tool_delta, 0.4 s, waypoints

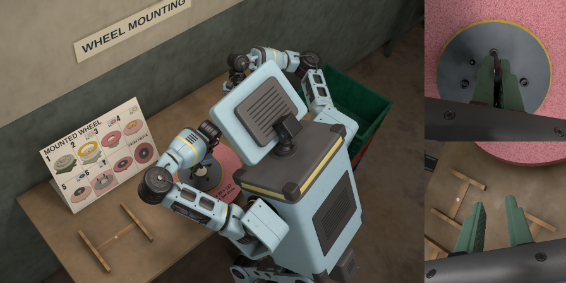R 197 1530 1253, 4 84 -54, -97 16 17, 24. L 29 1577 1003, -23 96 -12, -47 0 88, 5. Base. Camera 1733, 5 81 58, 100 -6 0

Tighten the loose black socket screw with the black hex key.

R500500500 L500499501495499519495 B500500500
